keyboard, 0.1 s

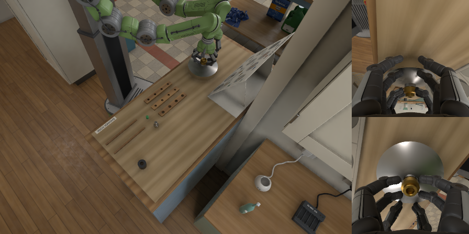R 171 887 857, 0 100 0, -96 0 28, 33, tips 18 -25 130, 18 24 130, -18 24 131, -18 -24 131. L 208 904 945, -17 90 -39, 91 0 -40, 30, tips 18 23 146, 18 -23 147, -18 -23 146, -18 23 147. Base. Camera 1835, 2 87 49, 100 -2 0

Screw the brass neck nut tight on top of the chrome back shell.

R> q12 x1
